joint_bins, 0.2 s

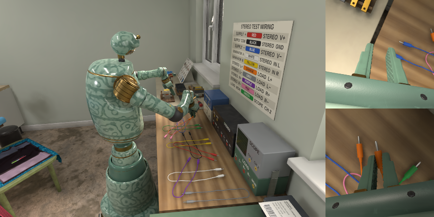R joints 59 -1 -65 69 62 -86 43, 550 84 57, 30 27 -91, 67 -75 0, 11. L joints 42 63 -38 126 86 -106 83, 465 316 175, 40 2 -91, 1 -100 -2, 23. Torso joints 313. Base. Camera 43 -1126 707, 20 89 -41, 97 -25 -7

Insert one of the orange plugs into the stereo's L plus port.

129 142 133 168 141 97 160 0 128 128 128 128 128 128 128 52 128 128 128 128
